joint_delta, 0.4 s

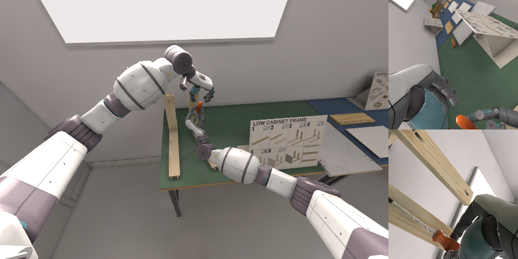R joints 49 27 -73 88 -93 -51 40, 776 3 1033, 87 -29 40, 20 95 25, 7, tips 22 39 153, 24 77 155, 9 56 79. L joints 73 28 -55 96 -118 74 156, 753 -5 1124, 30 13 -94, -29 96 4, 44, tips 21 -26 153, 34 -90 155, 9 -90 154. Torso joints 556. Base. Head 2 46. Camera 126 3 1538, 69 3 -72, 4 -100 0

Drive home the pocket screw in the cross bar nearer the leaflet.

R499500500500500500499493t503522493i504477492m500499501 L490492474471475484497499t500499500i500501500m500500500 B500500500
